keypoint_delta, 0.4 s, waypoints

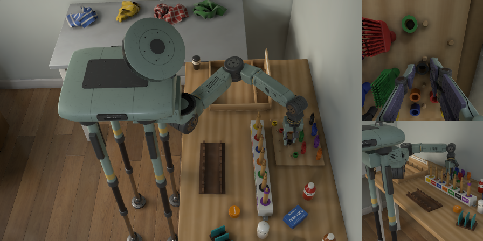R 401 1644 1207, 0 100 0, -100 0 3, 28. Base. Camera 1680, -5 77 63, 100 7 0

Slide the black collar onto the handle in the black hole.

R500500500487500500514500499 B501499500
